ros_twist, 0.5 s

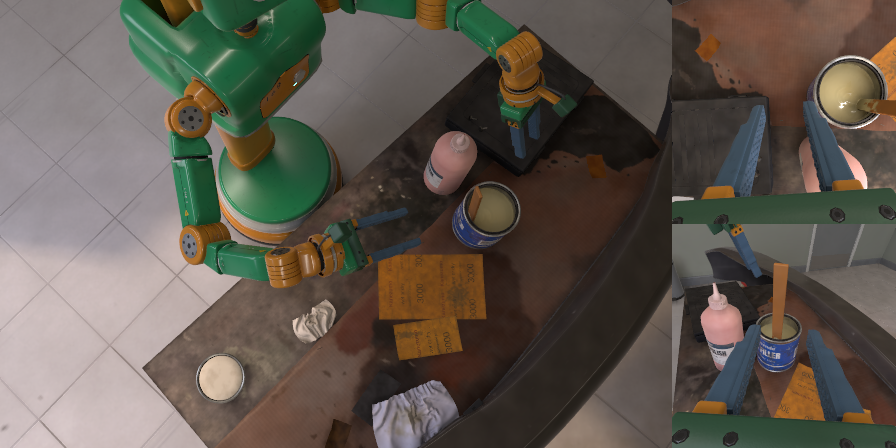R 487 -74 284, 43 85 -30, 89 -45 0, 46. L 547 218 234, 41 2 -91, 7 -100 0, 38. Camera 562 -331 1223, -18 19 -97, 75 66 -1

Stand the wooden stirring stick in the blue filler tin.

finished: true
